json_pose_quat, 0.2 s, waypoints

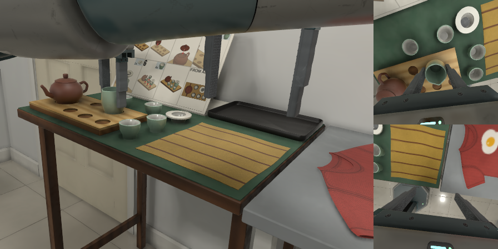R 396 -341 161, 0 0 -100, 0 -100 0, 128. L 502 92 53, 0 -1 -100, -15 -99 1, 64. Base. Camera -40 -533 271, 77 54 -32, 59 -81 6
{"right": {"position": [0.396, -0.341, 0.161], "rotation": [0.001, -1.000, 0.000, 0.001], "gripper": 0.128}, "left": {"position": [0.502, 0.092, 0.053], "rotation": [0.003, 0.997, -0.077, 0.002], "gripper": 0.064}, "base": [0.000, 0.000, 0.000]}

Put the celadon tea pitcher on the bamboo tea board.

{"right": {"position": [0.396, -0.342, 0.160], "rotation": [0.000, -1.000, 0.000, 0.000]}, "left": {"position": [0.502, 0.092, 0.052], "rotation": [-0.001, 0.997, -0.079, 0.001], "gripper": 0.055}, "base": [0.000, 0.001, 0.000]}
